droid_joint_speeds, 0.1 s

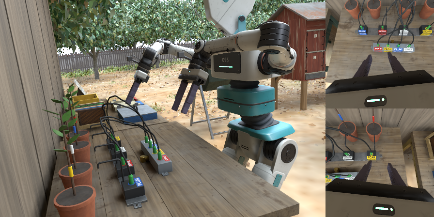R joints 117 43 -111 104 -102 76 79, 577 -238 1015, 50 -15 -86, -29 -96 0, 60. L joints 113 38 -99 123 -103 84 89, 479 131 1020, 52 3 -86, 6 -100 0, 60. Torso joints 338. Base. Camera 944 1036 1266, -39 -89 -23, -91 42 -9

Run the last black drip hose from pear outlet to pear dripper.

done
